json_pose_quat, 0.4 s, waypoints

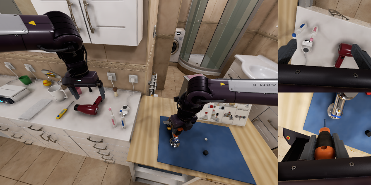R 408 -202 230, 0 0 -100, 27 -96 0, 31. L 485 225 401, 0 0 -100, 0 100 0, 110. Base. Camera 140 -1 731, 75 0 -66, 0 -100 0
{"right": {"position": [0.408, -0.202, 0.230], "rotation": [0.001, 0.991, 0.135, 0.002], "gripper": 0.031}, "left": {"position": [0.485, 0.225, 0.401], "rotation": [0.001, 0.000, -1.000, 0.000], "gripper": 0.110}, "base": [0.000, 0.000, 0.000]}

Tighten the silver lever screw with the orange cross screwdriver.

{"right": {"position": [0.450, -0.220, 0.294], "rotation": [0.003, 0.876, 0.483, 0.000], "gripper": 0.022}, "left": {"position": [0.486, 0.225, 0.401]}}
